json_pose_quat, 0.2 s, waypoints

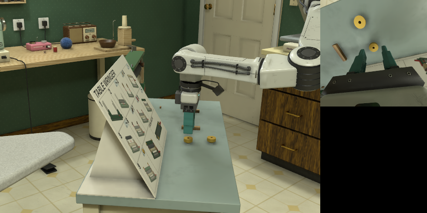R 612 339 55, 0 0 -100, -38 92 0, 43. Base. Camera 76 1376 517, 50 -80 -32, -84 -53 2
{"arm": {"position": [0.612, 0.339, 0.055], "rotation": [0.002, 0.194, -0.981, 0.000], "gripper": 0.043}, "base": [0.000, 0.000, 0.000]}

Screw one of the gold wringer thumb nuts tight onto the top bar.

{"arm": {"position": [0.612, 0.339, 0.053], "rotation": [0.001, 0.193, -0.981, -0.001]}}
